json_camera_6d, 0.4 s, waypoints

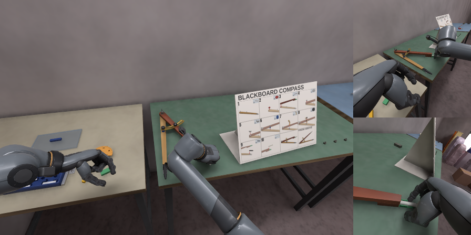R 119 179 720, -10 59 80, 97 -14 22, 11, tips 17 27 123, 25 66 125, 6 44 75, -13 40 66. L -220 183 515, 48 77 42, -34 60 -72, 12, tips 17 -26 124, 25 -66 125, 6 -44 75, -13 -40 66. Base. Head -10 39. Camera 612, 0 -77 -64
{"right": {"position": [0.119, 0.179, 0.720], "rotation": [-0.239, -0.797, 0.554, 0.966, -0.138, 0.218], "gripper": 0.011, "thumb": [0.017, 0.027, 0.123], "index": [0.025, 0.066, 0.125], "middle": [0.006, 0.044, 0.075], "ring": [-0.013, 0.040, 0.066]}, "left": {"position": [-0.220, 0.183, 0.515], "rotation": [0.813, -0.203, -0.545, -0.336, 0.602, -0.725], "gripper": 0.012, "thumb": [0.017, -0.026, 0.124], "index": [0.025, -0.066, 0.125], "middle": [0.006, -0.044, 0.075], "ring": [-0.013, -0.040, 0.066]}, "base": [0.000, 0.000, 0.000], "head": [-0.183, 0.689]}

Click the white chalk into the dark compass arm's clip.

{"right": {"position": [0.118, 0.192, 0.732], "rotation": [-0.241, -0.793, 0.559, 0.965, -0.135, 0.224], "gripper": 0.010, "thumb": [0.017, 0.027, 0.123], "index": [0.025, 0.064, 0.125], "middle": [0.006, 0.044, 0.075], "ring": [-0.013, 0.040, 0.067]}, "left": {"position": [-0.220, 0.183, 0.516], "rotation": [0.813, -0.204, -0.545, -0.336, 0.601, -0.725], "gripper": 0.012, "thumb": [0.017, -0.027, 0.124], "index": [0.025, -0.067, 0.125], "middle": [0.006, -0.044, 0.075], "ring": [-0.013, -0.040, 0.066]}, "base": [0.000, 0.000, 0.000], "head": [-0.182, 0.690]}
